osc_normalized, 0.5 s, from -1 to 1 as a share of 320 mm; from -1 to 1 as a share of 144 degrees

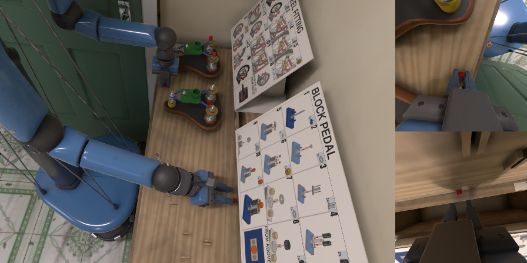R 602 -271 61, 87 0 -50, 0 100 0, 25. L 367 187 26, 0 0 -100, -100 0 0, 15. Base. Camera 432 -544 865, 7 52 -85, 99 3 11

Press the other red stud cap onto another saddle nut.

[0.000, 0.000, 0.000, 0.000, 0.000, 0.000, 0.46, 0.190, -0.111, 0.237, 0.000, 0.000, 0.000, 0.83, 0.000, 0.000, 0.000]
